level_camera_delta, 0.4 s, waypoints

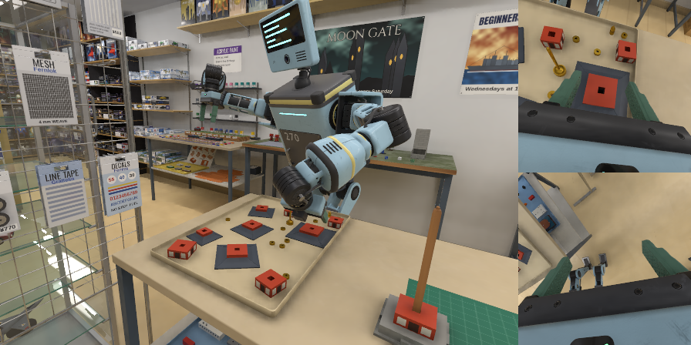R -238 72 1241, -14 98 -11, -58 1 81, 110. L 167 317 730, 41 64 65, 85 0 -53, 70. Base. Camera 386, 1 25 97, 100 -3 0

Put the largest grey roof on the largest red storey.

R500500500 L501536501500500500500 B500500500
